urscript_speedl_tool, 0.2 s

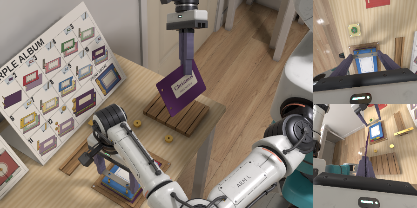R 87 891 851, 0 71 -71, -58 58 57, 3. L -102 1023 578, 0 100 0, -84 0 55, 99. Base. Camera 1915, 0 77 63, 100 0 0

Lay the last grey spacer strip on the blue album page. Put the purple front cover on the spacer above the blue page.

speedl(in_tool([0.019, -0.025, 0.032, 0.34, 0.11, 0.35]), a=5) # right
rq_move(255) # right
speedl(in_tool([0.021, -0.001, 0.053, 0.00, 0.00, 0.00]), a=5) # left
rq_move(76) # left
set_base([0.000, 0.000, 0.00])
